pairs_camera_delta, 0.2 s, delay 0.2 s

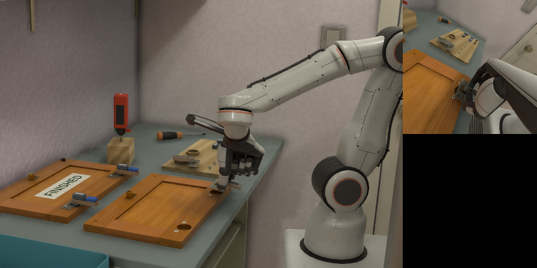R 68 145 1572, -15 93 33, 35 -26 90, 3, tips 25 48 154, 26 82 156, 9 63 90, -14 60 80, -31 59 73. Camera 1391, 3 -96 -26

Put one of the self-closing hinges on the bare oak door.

position x=-4 y=+2 z=+3 rotation rx=+0.0 ry=+0.5 rz=+0.1 grip=-3 thumb thumb_x=+1 thumb_y=+7 thumb_z=-3 index index_x=+1 index_y=-8 index_z=-4 middle middle_x=+0 middle_y=+0 middle_z=+0 ring ring_x=+0 ring_y=+0 ring_z=+0 little little_x=+1 little_y=+0 little_z=+0
